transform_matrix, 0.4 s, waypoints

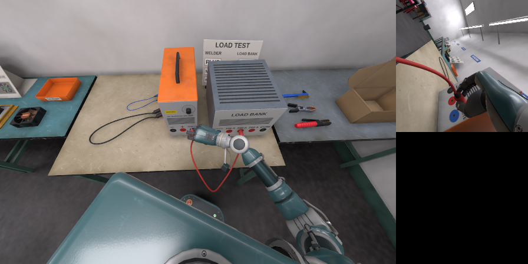R 378 170 113, 27 66 -71, -36 75 56, 15, tips 12 31 124, 24 61 125, 6 62 125, -10 43 56, -22 42 51. Base. Head 24 60. Camera 114 25 671, 46 21 -87, 41 -91 0
matrix: -0.892 -0.362 0.269 0.378 -0.106 0.748 0.655 0.170 -0.438 0.556 -0.706 0.113; gripper: 0.015; thumb: 0.012 0.031 0.124; index: 0.024 0.061 0.125; middle: 0.006 0.062 0.125; ring: -0.010 0.043 0.056; little: -0.022 0.042 0.051
base: 0.000 0.000 0.000
head: 0.421 1.047

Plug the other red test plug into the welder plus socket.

matrix: -0.892 -0.363 0.270 0.368 -0.104 0.746 0.658 0.188 -0.440 0.559 -0.703 0.104; gripper: 0.000; thumb: 0.016 0.051 0.117; index: 0.022 0.051 0.122; middle: 0.006 0.053 0.121; ring: -0.010 0.042 0.056; little: -0.021 0.042 0.051
